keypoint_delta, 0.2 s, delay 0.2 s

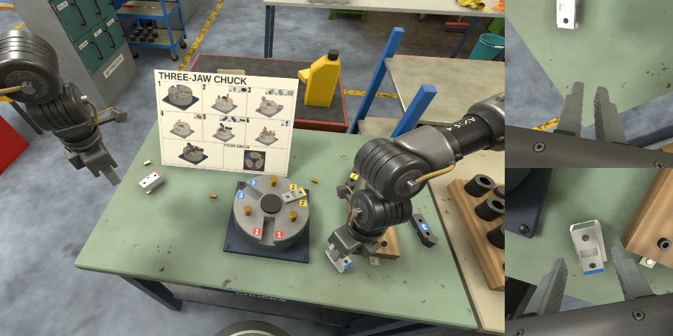R 220 584 213, 0 100 0, 88 0 47, 50. L -336 481 353, 0 100 0, 65 0 -76, 14. Base. Camera 652, 0 78 62, 100 0 0

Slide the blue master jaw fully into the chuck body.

R501524499499501501500501500 L500500500 B500500500
